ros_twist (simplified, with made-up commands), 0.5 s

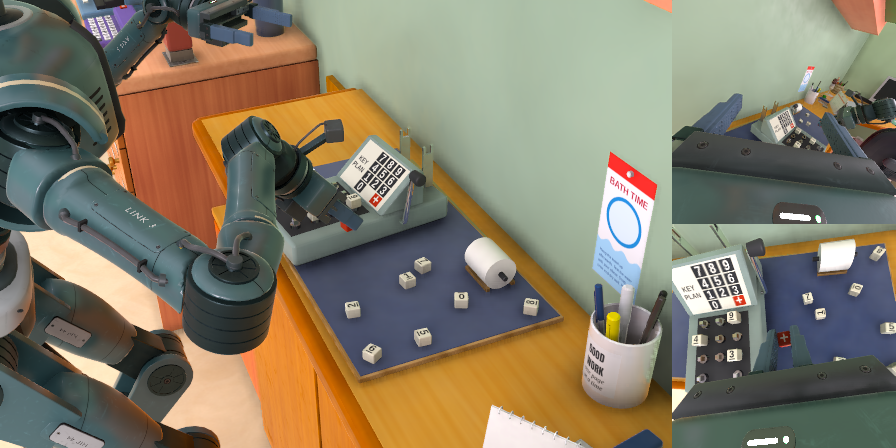R 444 -171 869, 65 14 -75, 22 -98 1, 18. L 426 172 1039, 68 -73 -7, -73 -68 7, 110. Base. Camera 127 -1144 1524, 25 80 -55, 95 -32 -4

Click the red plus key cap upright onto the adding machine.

right_twist: {linear: {x: -0.099, y: 0.140, z: -0.009}, angular: {x: 0.00, y: 0.01, z: -0.11}}
right_gripper: {position: 0.010}
left_twist: {linear: {x: 0.000, y: 0.000, z: 0.000}, angular: {x: 0.00, y: 0.00, z: 0.00}}
left_gripper: {position: 0.110}
cmd_vel: {linear: {x: 0.000, y: 0.000}, angular: {z: 0.000}}
